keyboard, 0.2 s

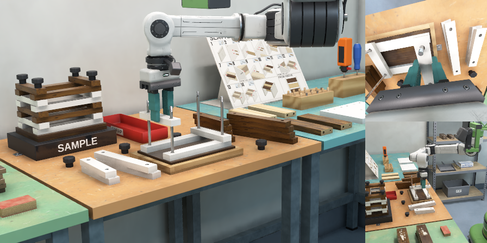R -64 347 1520, 0 100 0, -79 0 -62, 29. Base. Camera 1280, -1 23 97, 100 3 0

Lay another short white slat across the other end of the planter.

> f34 x29
